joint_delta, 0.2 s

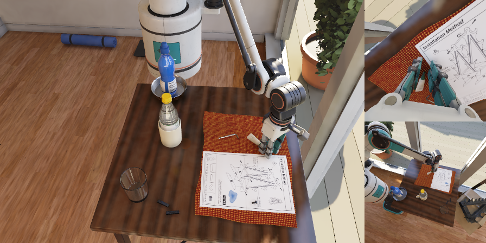R joints -38 67 136 -1 92 -7, 625 455 25, -2 -3 -100, 71 -71 1, 23. Torso joints 350. Camera 1258 295 853, -65 -14 -75, -16 99 -5

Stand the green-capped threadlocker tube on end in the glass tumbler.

R500500500500500500477
